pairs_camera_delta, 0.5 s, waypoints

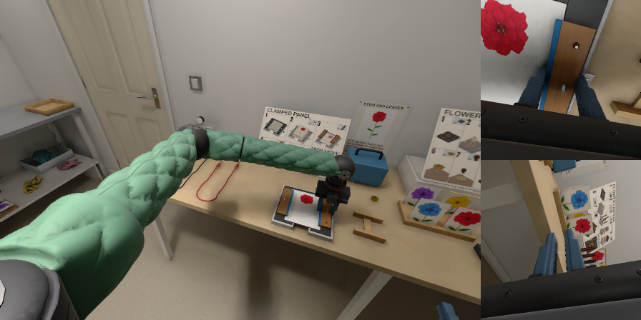R 542 397 538, 37 -53 76, 0 -82 -58, 12. L 338 196 805, 0 82 58, 93 21 -30, 41. Base. Head 25 35. Camera 664, 0 -82 -58

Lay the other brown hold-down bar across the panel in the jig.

R: position x=+0 y=+0 z=+0 rotation rx=-0.1 ry=-0.1 rz=+0.3 | L: position x=+0 y=-1 z=+0 grip=+13 | base forward=+0 left=+0 turn_left=+0.0
